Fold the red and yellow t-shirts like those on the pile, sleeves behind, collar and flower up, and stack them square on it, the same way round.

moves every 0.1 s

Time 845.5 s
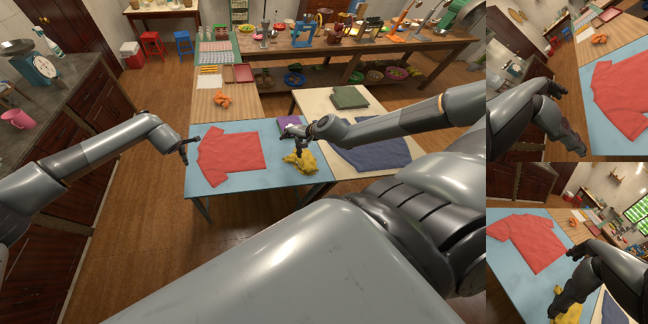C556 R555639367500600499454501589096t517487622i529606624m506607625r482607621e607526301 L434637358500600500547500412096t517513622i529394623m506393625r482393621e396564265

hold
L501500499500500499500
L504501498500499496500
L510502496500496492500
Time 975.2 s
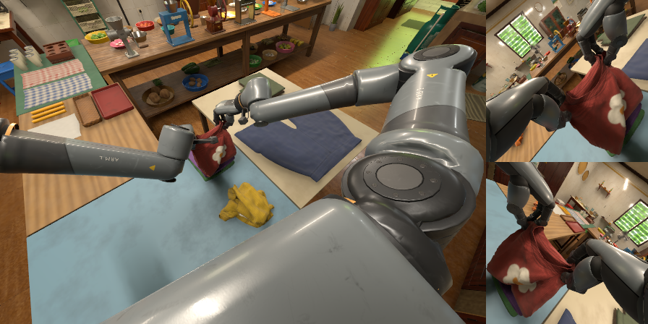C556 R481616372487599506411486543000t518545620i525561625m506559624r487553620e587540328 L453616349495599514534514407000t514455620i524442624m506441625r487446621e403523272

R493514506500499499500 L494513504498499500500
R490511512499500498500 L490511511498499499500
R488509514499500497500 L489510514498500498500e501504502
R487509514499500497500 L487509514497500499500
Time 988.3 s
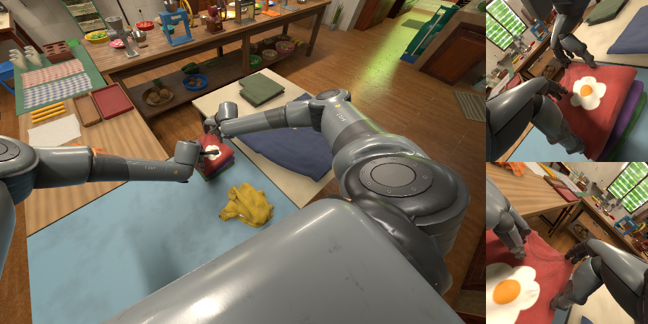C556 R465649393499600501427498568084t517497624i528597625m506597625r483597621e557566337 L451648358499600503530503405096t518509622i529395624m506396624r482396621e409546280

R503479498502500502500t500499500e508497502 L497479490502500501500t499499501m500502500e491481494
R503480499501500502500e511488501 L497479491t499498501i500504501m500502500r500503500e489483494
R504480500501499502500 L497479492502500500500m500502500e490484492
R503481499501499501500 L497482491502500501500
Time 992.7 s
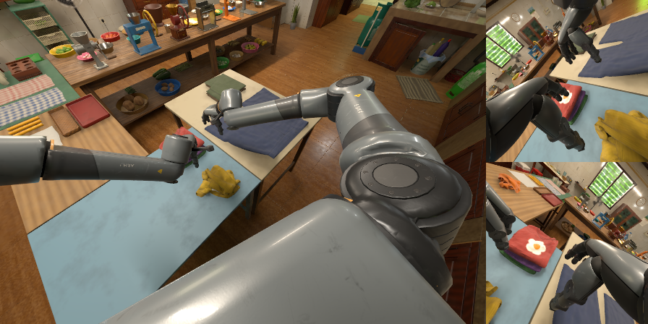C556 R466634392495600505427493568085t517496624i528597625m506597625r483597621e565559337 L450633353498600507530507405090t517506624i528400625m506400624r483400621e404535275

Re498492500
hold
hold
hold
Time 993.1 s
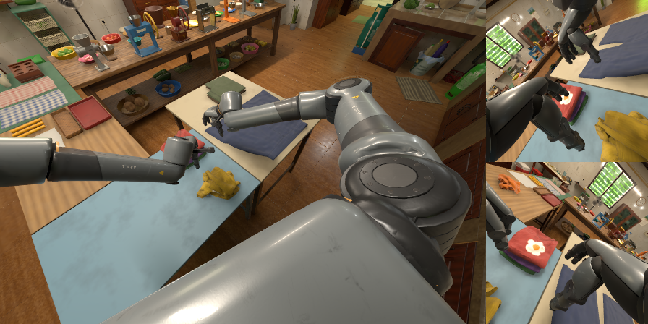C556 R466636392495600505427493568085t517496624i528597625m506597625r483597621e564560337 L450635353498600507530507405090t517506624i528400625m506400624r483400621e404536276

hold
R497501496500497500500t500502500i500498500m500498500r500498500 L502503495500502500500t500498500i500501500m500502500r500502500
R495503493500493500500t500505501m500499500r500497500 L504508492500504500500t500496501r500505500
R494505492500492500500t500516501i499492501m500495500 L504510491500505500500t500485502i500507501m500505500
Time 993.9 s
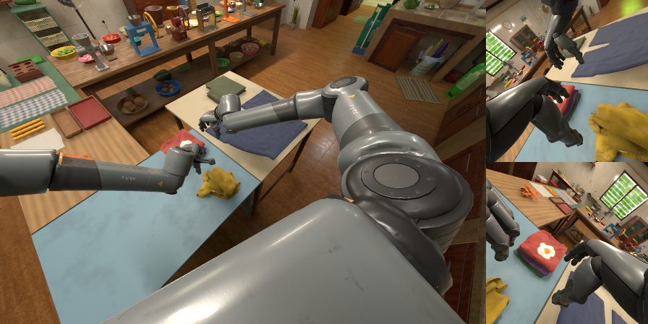C556 R462639387494600504416493554067t517507625i527589625m506592625r483592621e562559338 L453641348499600507519507402077t517499624i528406625m506407624r483407621e402540274

R495505492500493500500t500505500i500496500m500496500r500496500 L505509491500505500500t500497500i499505500m500505500r500505500e498504499
R494505492500492500500t500495499i500501500r500499500 L505510491500505500500i500502500m500501500e499504500
R494505492500492500500t500503500i500498500r500497500 L505510491500505500500t500489501i500506501m500504500r500505500
R494505492500492500500t501514499i499492500m500495500 L505510491500505500500t500499500i500503500m500502500r500502500
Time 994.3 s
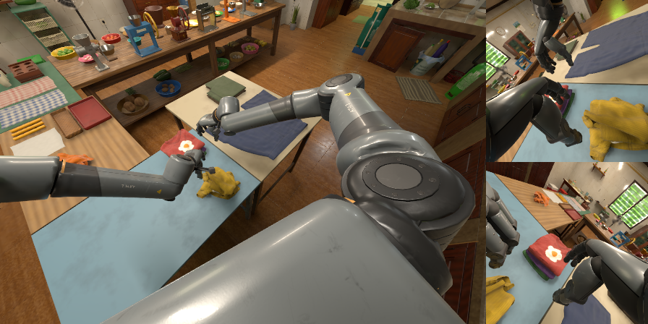C556 R460642384494600503410493544063t517508624i527587625m506589625r484589621e559558338 L455645344499600507511507401068t517495624i528410625m506411624r484412621e401543274

R495506492500492500500t500501500i500497500r500496500 L505510491500505500500t500498499i500505500m500505500r500505500
R494505492500492500500t500505499i500497499 L505510491500505500500t500499499i500504500m500504500r500503500
R494505492500493500500t499495500m500497500r500496500 L505509491500505499500i500505500m500505500r500505500
R494505492500492500500 L505509491500505499500t500495500i500505500m500504500
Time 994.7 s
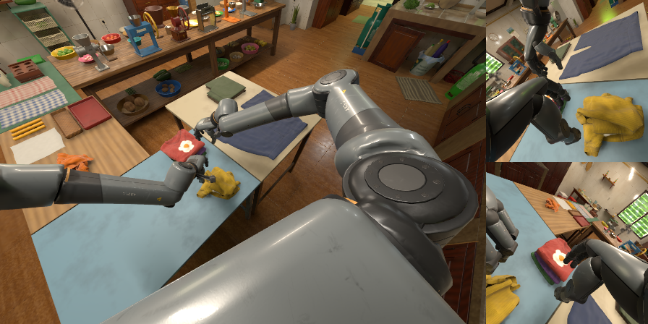C556 R457644381493600502406493533052t517514624i527582625m506584625r484585621e556556339 L457650340500600507503507400059t517492623i527416625m506416624r484416621e400547273

R495505493500492500500t500498500i500499500m500497500 L504510491500505500500t500493500m500502500r500505500
R495505493500493500500t500503500i500498501m500499500r500498500e487490503 L504510491500505500500t500498500m500502500r500502500
R494505492500492500500t500509499i500495500m500499499r500496500e485490503 L505510491500505500500t500496500i500505500m500505500r500505500
R494505492500492499500t500501500i500499500m500499500e487496502 L505509492500505500500t500496500
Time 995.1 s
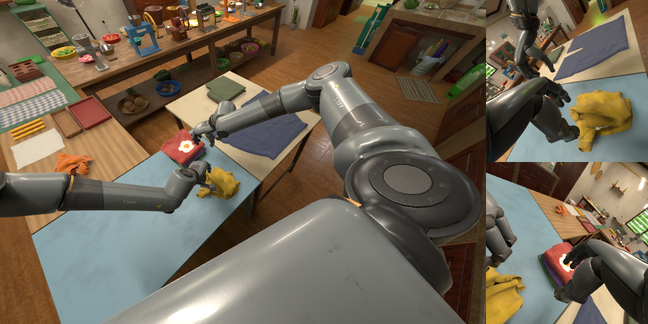C556 R455647377493600502402492521049t517515624i527580625m506582625r484582621e551553341 L459655336500600507495507400051t517487623i527420625m506420625r485421621e399550272

R495505493500493499500t501509499i500494499m500495499r500496500e490500501 L505510492500505500500t500495500i500503500m500501500r500505500
R495505492500492500500t500499500i500499500m500498500r500498500 L505510491500505500500t501484498i499508499m500504499
R494505492500492500500t500501500i500497500m500495500r500497500 L505509491500505500500t500497500i500505500m500505500r500504500e500505499
R494506492500492500500t500503500i500498500m500499500 L505509491500505500500t500498500r500503500e500506499
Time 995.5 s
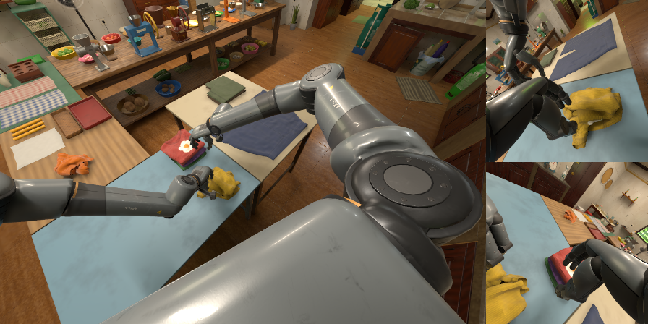C556 R453650374493600501401493509043t517519623i526577624m506579624r485578621e548555340 L462659332500600507487507401033t517476623i526428624m506425624r485426621e399554271

R494505492500492500500t500510499i500494500m500498500r500496500 L505509491500505499500t500500501i500503500m500504500r500505500e499507498
R495505493500492500500t500501500i500498500m500497500 L504510491500505499500t500500501i500501500m500501500
R494505493500492500500t500505499i500497500r500496500 L504510492500505500500t501491499i500506499m500502500r500505500
R494505493500493500500t500497500i500499500m500499500 L505510491500505500500t500499500i500502500r500502500
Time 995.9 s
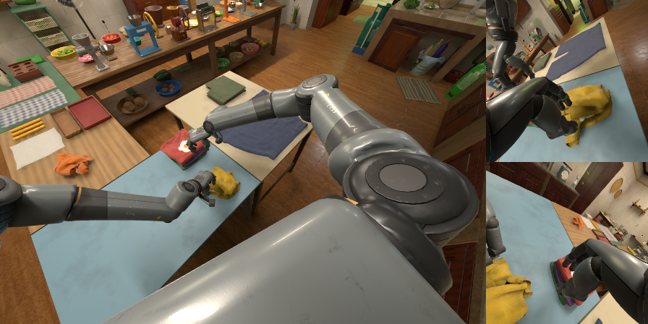C556 R450652371493600500400493497034t517523623i526573624m506575624r485574621e546560340 L464663328501600507480507402031t517476624i526430624m506428624r485431621e399557270

R495505493500493500500t500500501i500499500 L505509492500505500500t500497500i500503500m500504500r500502500
R497503495t500508499i500495499m500498500 L503505495t500497499i500501500m500501500
Rt500498500i500501500m500498500 Lt501484496i499508498m500504499
R500499500500500500500t500497500i500501500m500497500 Lt500499500i500501500m500501500
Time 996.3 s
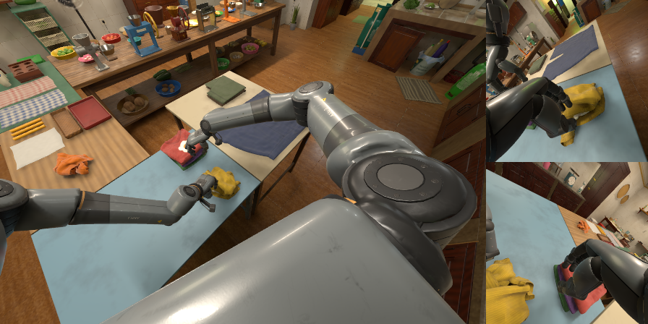C556 R449653368493600500401493491028t517527623i526569624m506574624r485572621e545563339 L465666326502600507475507403020t518469622i525434624m506431624r486433621e399559270

Lt500493498i500504499m500503499
Lt499509502i500496501m500501500
Lm500501501
R499500500 L499500500m500500501
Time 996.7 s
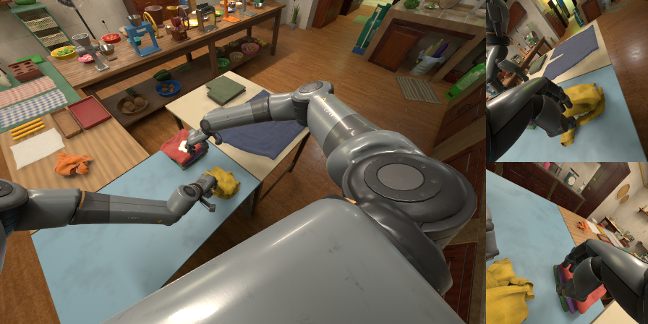C556 R448653369493600500401493491033t517522623i526572624m506572624r485572621e545563339 L465665326502600507475507403021t517471623i525434624m506433624r486433621e399559270

L499500501t500503501
hold
hold
hold
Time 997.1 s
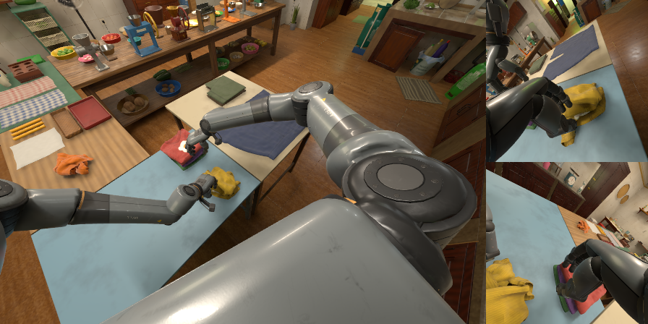C556 R448653369493600500401493491033t517522623i526572624m506572624r485572621e545563339 L465665326502600507475507403024t517474624i525433624m506433625r486433621e399559270

L502508499501501500500
L503516498501502499500i500499500m500499500r500499500
L504519497501502499500e504518497
L504519498502501500500t500501500
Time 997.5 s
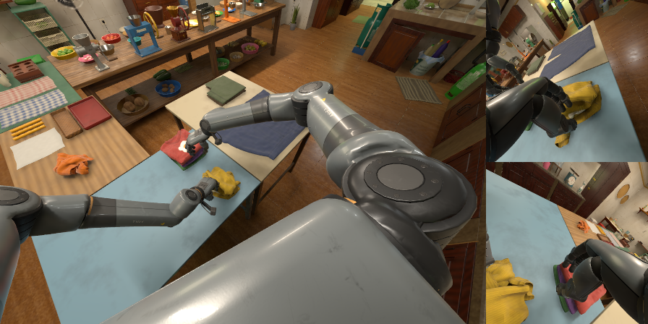C556 R448653369493600500401493491033t517522623i526572624m506572624r485572621e545563339 L466672326503600509473509404025t517474624i525432624m506432625r486432621e400565269

L504519498502501500500
L503518498
L502515499501501499500
L501513500
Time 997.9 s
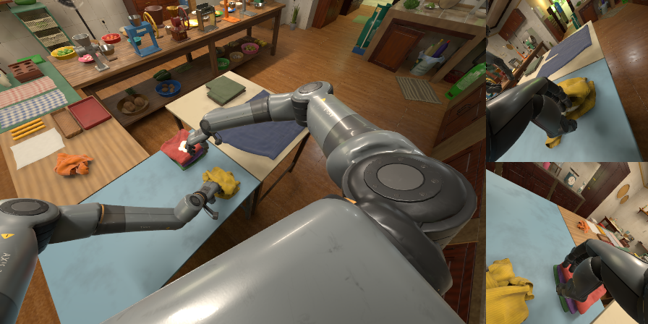C556 R448653369493600500401493491033t517522623i526572624m506572624r485572621e545563339 L467680325503599510472511405026t517475624i525432624m506432625r486432621e402573266

L500512500500500500500e505509499
L500512500e506507501
L501512500
L500512500
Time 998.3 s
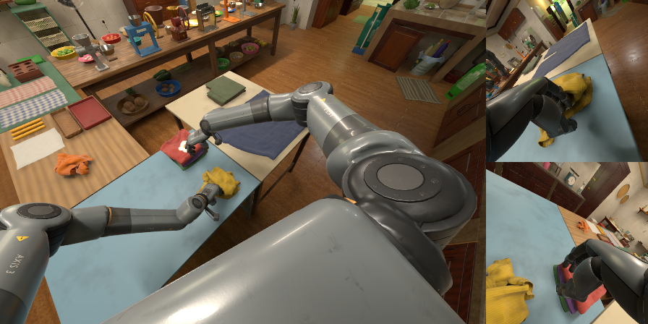C556 R448653369493600500401493491033t517522623i526572624m506572624r485572621e545563339 L467685326503599510472511405026t517475624i525432624m506432625r486432621e404577266

L500512500
L501511501
L502507504499500500500
L502503508498500500500
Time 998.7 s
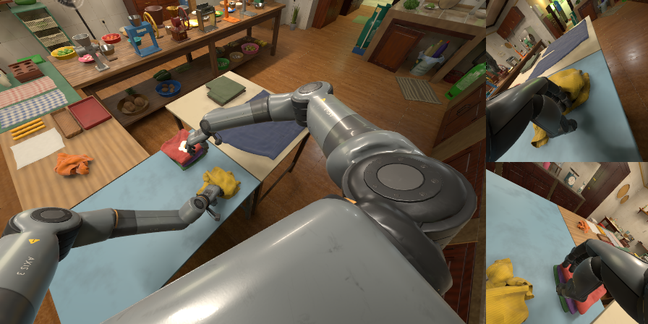C556 R448653369493600500401493491033t517522623i526572624m506572624r485572621e545563339 L468689327503600509472510404026t517475624i525432624m506432625r486432621e406581265

L502501510498500501500
L503501509498500501500
L502502505
L500504501
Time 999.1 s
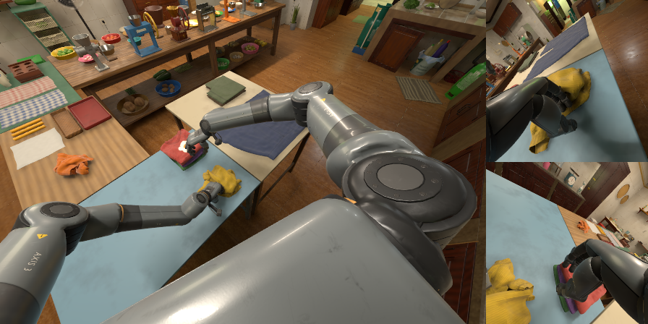C556 R448653369493600500401493491033t517522623i526572624m506572624r485572621e544563339 L469690330502600507472507404026t517475624i525432624m506432625r486432621e409581267

L499505500499500500500
L500504500
L500504500499500501500
L501505500
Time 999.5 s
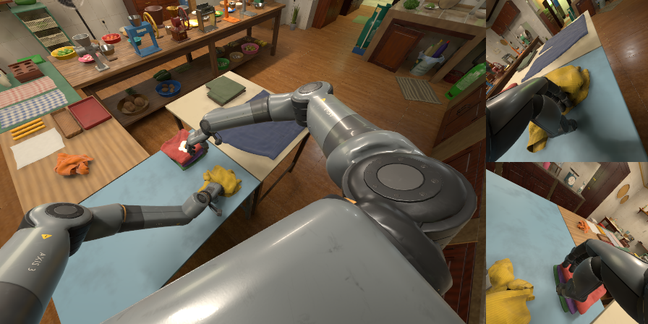C556 R448653369493600500401493491033t517522623i526572624m506572624r485572621e545563339 L468692330501600506472506404026t517475624i525432624m506432625r486432621e410582268

hold
Li500499501
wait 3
Lt501499500
L500502499m500499500
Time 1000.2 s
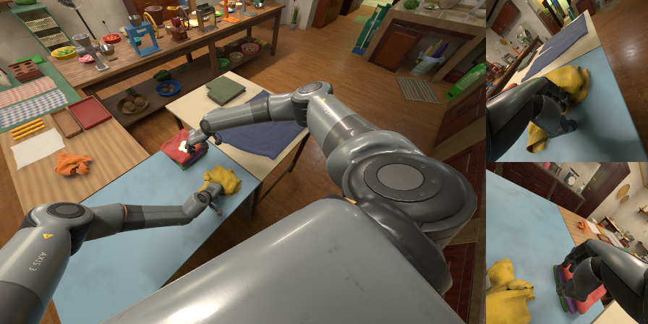C556 R448653369493600500401493491033t517522623i526572624m506572624r485572621e545563339 L469692330501600506472506404026t516475624i525432625m506432625r486432621e410582268

L500497499502500499500
L500492499504500498500e493499495
L499489499505500498500i500500499
L499488500505500498500
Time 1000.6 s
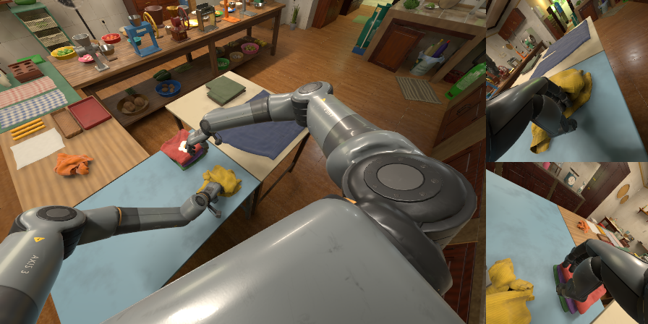C556 R448653369493600500401493491033t517522623i526572624m506572624r485572621e545563339 L468689330503599512472512405026t517474624i525432625m506431625r486432621e408582266

L501492503503500499500
L502497507m500501500
L503500508
L502501508
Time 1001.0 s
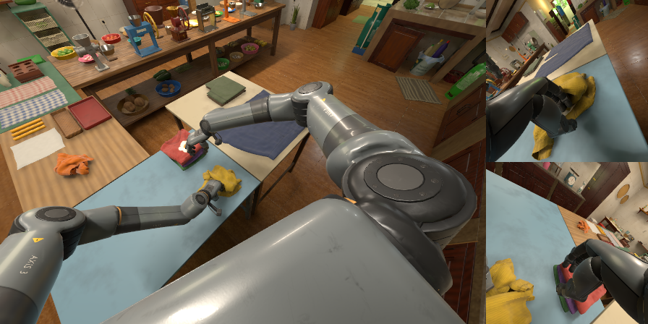C556 R448653369493600500401493491033t517522623i526572624m506572624r485572621e545563339 L469687332504599513472514405026t517474624i525432624m506432625r486432621e407582266

L502503505
L501506501499500500500
L500508499
L500508500499500501500
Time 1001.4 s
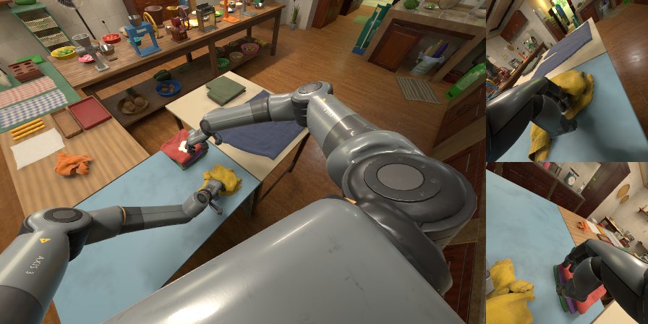C556 R448653369493600500401493491033t517522623i526572624m506572624r485572621e545563339 L469690333504599512472513405026t517474624i525432624m506432625r486432621e409584266

L500508500498500501500
L500508500i500500501
L500505500499500500500
Lm500499500
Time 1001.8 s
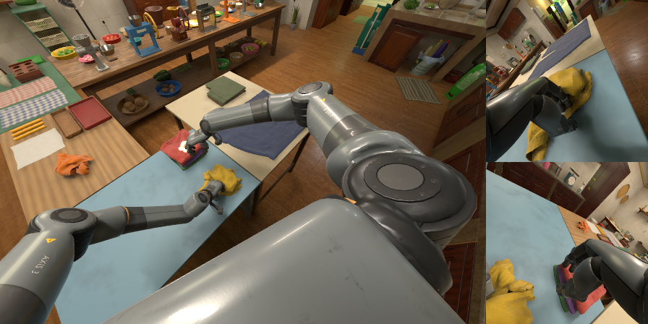C556 R448653369493600500401493491033t517522623i526572624m506572624r485572621e544563339 L469692334503599511472511405025t517474624i525432625m506433624r486432621e411585266

hold
Lt499500500
Lt499501500m500499501
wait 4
Li500499499m500498501
hold
hold
hold
Lr500499501
Lt500498500i500499501m500501501r500501500
Lm500500501r500504500
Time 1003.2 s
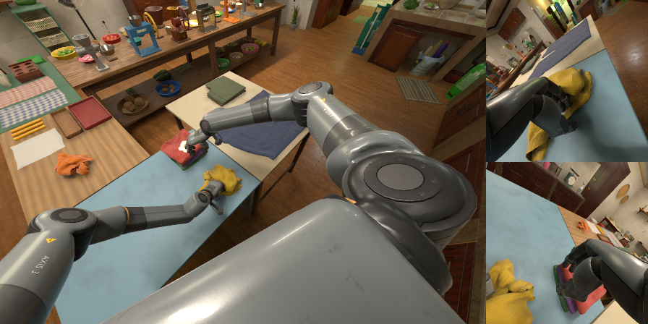C556 R448653369493600500401493491033t517522623i526572624m506572624r485572621e545563339 L470692334503599511472511405026t517474624i525432624m506432624r486432621e411585266

L500503500500500500500t501490498i500503499m500502499r500505500
Lt502481495i499509498m500506498r500505500e502500501
L500502500t502478493i499512497m500507498
L500502501500500499500t499504502i500500501m500502501r500501500
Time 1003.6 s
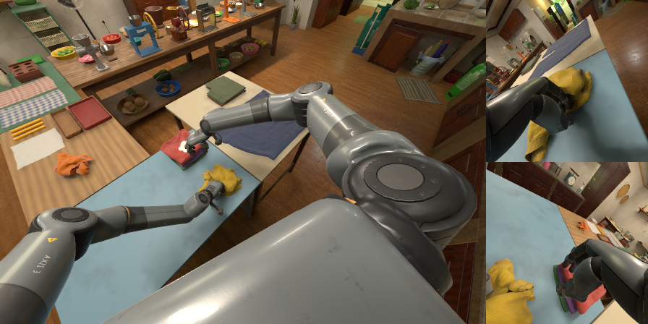C556 R448653369493600500401493491033t517522623i526572624m506572624r485572621e545563339 L470692334503599511472512405003t518458620i525440623m506438623r486437621e411585266

Lt499508503i500497501m500498501r500502500
Lt500496499i500504499m500501500r500503500
L500501500500500500500t503477490i499513496m500506498r500503500
L500501501t504473488i499515495m500508498
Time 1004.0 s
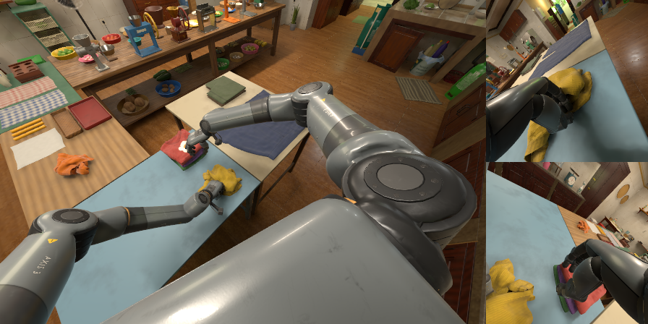C556 R448653369493600500401493491033t517522623i526572624m506572624r485572621e545563339 L470692334504599512472513405000t517457620i525442623m506440623r486440621e411586266

L500501501500500500500i499513495m500507498r500503500
L500500500501500499500i499514495m500506498
Lt504480490i499515495m500506498r500503500
L500501500t504479489i499516494
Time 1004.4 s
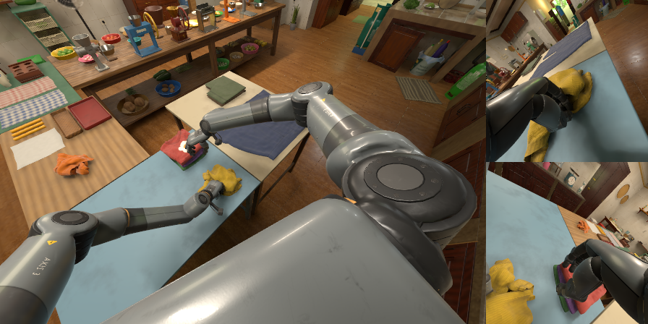C556 R448653369493600500401493491033t517522623i526572624m506572624r485572621e545563339 L470692334504599513472514405000t517455620i525441624m506442623r486442621e411586265

L500501501m500507498r500503500
Lt504478489i499516494
Lm500508497
Lr500502500
